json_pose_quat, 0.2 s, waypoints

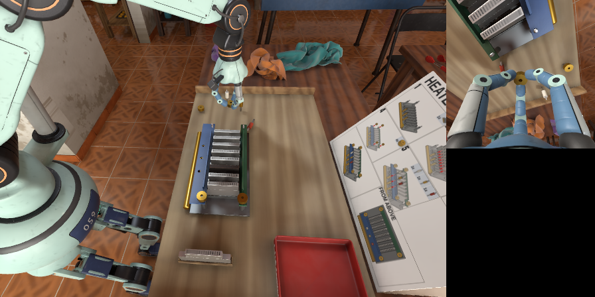R 468 299 126, 1 0 -100, -54 84 -1, 19, tips 0 -17 147, 15 8 146, -15 9 146. Base. Camera 488 -250 566, -6 63 -77, 100 5 -3
{"arm": {"position": [0.468, 0.299, 0.126], "rotation": [0.004, -0.281, 0.960, -0.002], "gripper": 0.019, "thumb": [0.000, -0.017, 0.147], "index": [0.015, 0.008, 0.146], "middle": [-0.015, 0.009, 0.146]}, "base": [0.000, 0.000, 0.000]}

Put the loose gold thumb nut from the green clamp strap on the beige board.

{"arm": {"position": [0.447, 0.327, 0.126], "rotation": [0.000, -0.036, 0.999, -0.002], "gripper": 0.004, "thumb": [0.000, -0.008, 0.142], "index": [0.002, 0.001, 0.139], "middle": [-0.002, 0.001, 0.139]}}
